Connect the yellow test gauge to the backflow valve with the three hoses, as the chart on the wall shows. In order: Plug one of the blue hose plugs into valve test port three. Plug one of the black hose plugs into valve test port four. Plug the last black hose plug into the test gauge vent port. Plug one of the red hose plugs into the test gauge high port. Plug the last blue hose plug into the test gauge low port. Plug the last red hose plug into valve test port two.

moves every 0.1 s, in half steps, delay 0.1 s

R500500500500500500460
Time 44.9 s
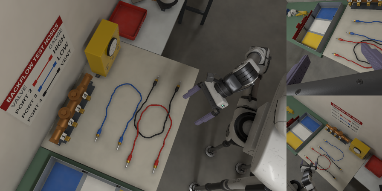C569 R547722321429562466476524594110e635744391

R483514501503494499460
R457536503506486496460
R433556506507478490500
R420566508510474489460
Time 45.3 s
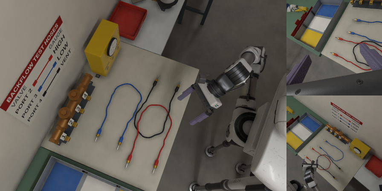C569 R539729321436566462467522592090e627746394

R418568507512472489470
R417570509511472491500
R415570508513474492500
R415570508513474492500
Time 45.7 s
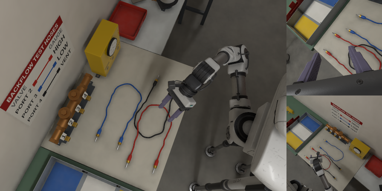C569 R521744323450574455450517585060e609751396

R415568510512476495500
R414568512511476497500
R415568510511478499500
R413566510508478502500
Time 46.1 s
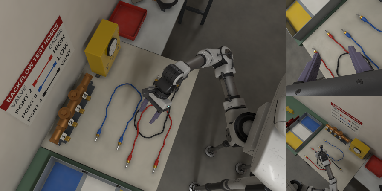C569 R502759325461580454436513575060e592755395

R411566509504478506500
R411566509501480509500
R411566509501482511500
R411564509499482510500
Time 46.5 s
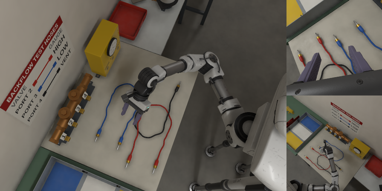C569 R483774327465579449424508564060e579764391

R411564509496480511500
R412568507494480513500
R415570502491482514500
R420574499491480514500
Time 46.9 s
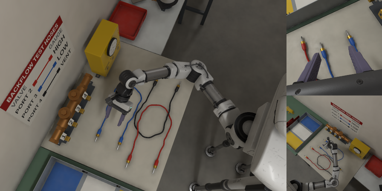C569 R465789328468573440414504551060e566775385

R430572494489480513500
R445568488488482511500
R462556488491486508500
R479544487494490506500
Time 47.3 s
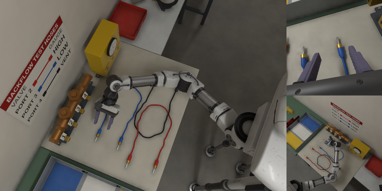C569 R453803325472566431408501538060e557784377

R490528491494494504500
R497512497497498501500
hold
hold
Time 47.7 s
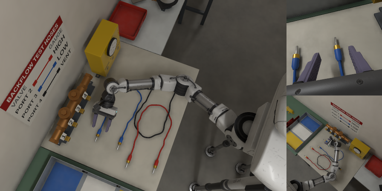C569 R451807324473564428407500536060e556787375

R500498500500500500476
R498502499
R497506497
R496508494
R494508494
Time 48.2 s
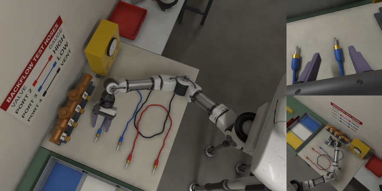C569 R451808324473564428407500536053e555787374

R494508494
R496508494
R496508494
R496508494
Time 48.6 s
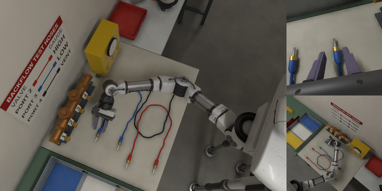C569 R450809322473564428407500536036e554788373

R496510494
R496510494
R495510496
R497510497
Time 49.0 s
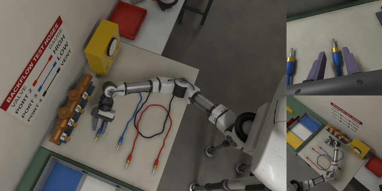C569 R449811321473564428407500536036e553789372

R499510497
R499510497
R499510497
R499512497
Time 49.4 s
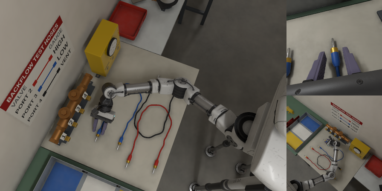C569 R448814320473564428407500536036e553790372

R500510500
R500506500
R500506500
R500506500
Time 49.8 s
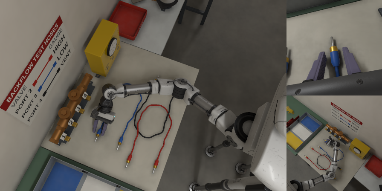C569 R448815320473564428407500536036e553791372

R500506500
R500506500
R500506500
R500508500
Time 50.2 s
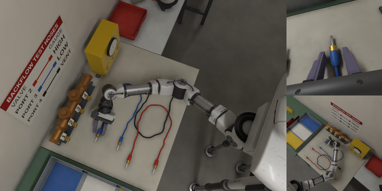C569 R448817320473564428407500536036e553791371

R500500500
hold
hold
hold
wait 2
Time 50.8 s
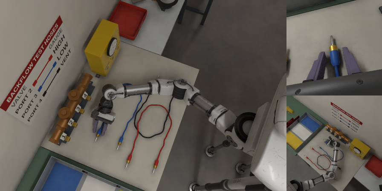C569 R448817320473564428407500536036e553791371

hold
R500500500500500500464
hold
hold
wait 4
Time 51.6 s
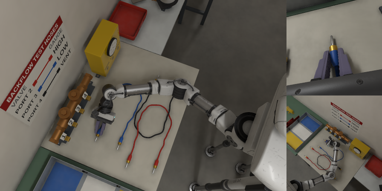C569 R448817320473564428407500536016e553791372

hold
R499476502500510500500
R499452502500520500500
R499444504500528500500
R501450504500532500500
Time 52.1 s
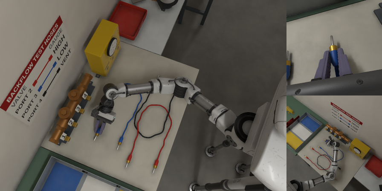C569 R448810321466564432411500545016e557788375

R503460505500534500500
R504468506500536500500
R504474506500538500500
R504480506500536500500
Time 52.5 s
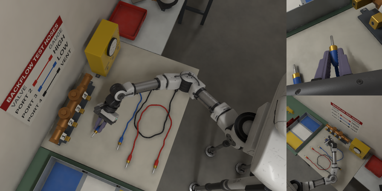C569 R449802322449564443426500567016e564784381

R506484506500536500500
R506486506498536499500
R508484509498536499500
R508486507500536500500
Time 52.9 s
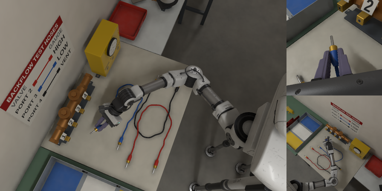C569 R450798323435564459447500584016e568780385

R508486507500538500500
R508488507501538498500
R508488509501538498500
R508486509500536500500
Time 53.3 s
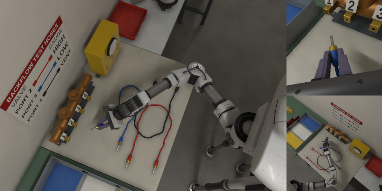C569 R452795325426564479472499596016e568775386

R508486509500536500500
R507488511500538500500
R505488512500538500500
R500490513500538500500
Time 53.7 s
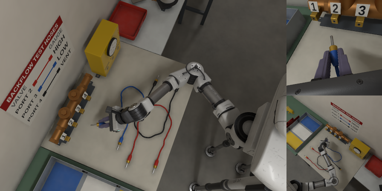C569 R453792327423564500500499600016e565774384

R493494515500536500500
R486500517500534500500
R479504519500530500500
R475506517500524500500
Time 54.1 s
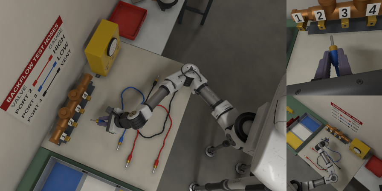C569 R451791331425563520525500597016e558772380

R474508515500518500500
R477508512500512500500
R487504508500506500500
hold
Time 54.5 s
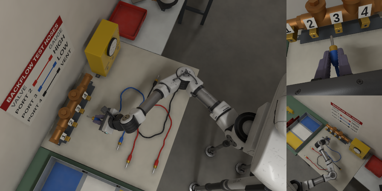C569 R446793334428563529537500593016e554772377

hold
hold
R498512508500502500500
R494522517
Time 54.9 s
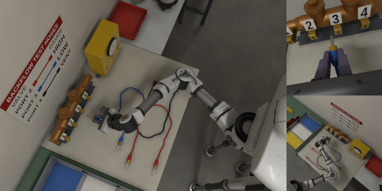C569 R446794334428563529538500593016e554772377

R493528523500502500500
R493526521
R491520516500502500500
R489512513
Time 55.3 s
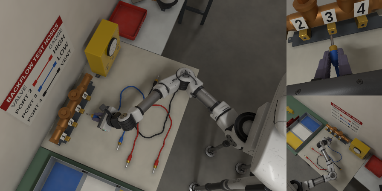C569 R444799339429563530539500592016e555775377

R489506507
R490502505
R491500503
R491498503
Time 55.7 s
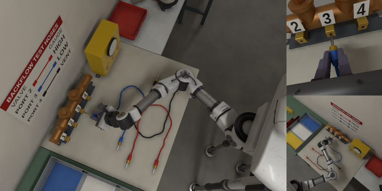C569 R442800340429563530539500592016e554775377

R488498505
R488500505
hold
hold
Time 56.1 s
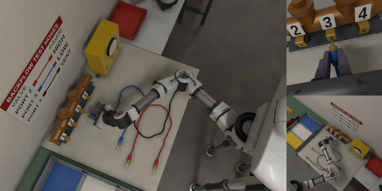C569 R440800341429563530539500592016e553775376

R500500500
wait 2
R493500502
R486500506
R483500507
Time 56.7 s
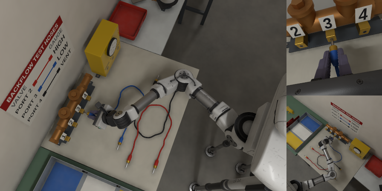C569 R439800341429563530539500592016e553775376

R480500508
R480500508
R479500508
R474502510
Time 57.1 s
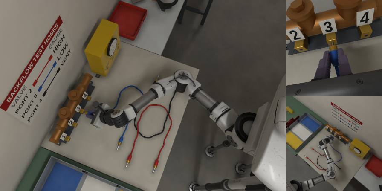C569 R436800342430564530539500592016e551774375

R471502512
R473502512
R473502512
hold
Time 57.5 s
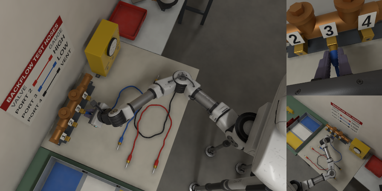C569 R435800343430565530539500592016e550774374

hold
R482502509
R492502504
R497502501
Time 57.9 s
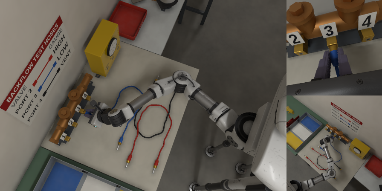C569 R434800343430565530539499592016e551774374

R500502500
hold
hold
R500500500500500500520
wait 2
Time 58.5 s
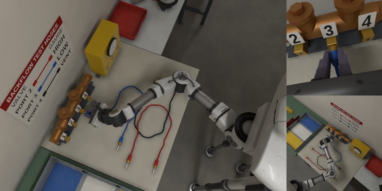C569 R435800343429564530539500592016e551775374

hold
hold
hold
R504496501500502500500
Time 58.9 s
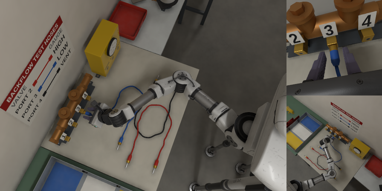C569 R435800343429564530539500592036e551775374

R523474499500510500500
R544452500500520500500
R560450509500530500500
R569460520500536500524
